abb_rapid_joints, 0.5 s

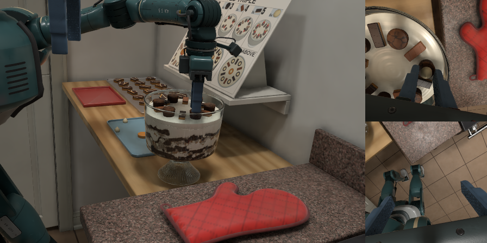R joints 159 61 -110 111 -43 116 -125, 280 -281 394, 0 1 -100, 0 -100 -1, 110. L joints 110 -4 -101 53 -66 92 -127, 524 -50 220, 0 0 -100, -4 -100 0, 24. Torso joints 399. Camera 391 -877 487, 12 93 -35, 99 -10 7
T_ROB_R: MoveAbsJ [158.8,60.7,-110.2,110.6,-43.3,115.6,-125.0], vmax, fine, tool0;
T_ROB_R: g_MoveTo 110.0;
T_ROB_L: MoveAbsJ [110.2,-4.1,-101.1,53.0,-66.5,92.4,-126.7], vmax, fine, tool0;
T_ROB_L: g_MoveTo 24.0;
Set_torso [399.1];

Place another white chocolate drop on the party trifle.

T_ROB_R: MoveAbsJ [158.8,60.6,-110.2,110.6,-43.3,115.6,-125.0], vmax, fine, tool0;
T_ROB_L: MoveAbsJ [112.7,-3.7,-99.6,51.7,-65.5,95.6,-127.7], vmax, fine, tool0;
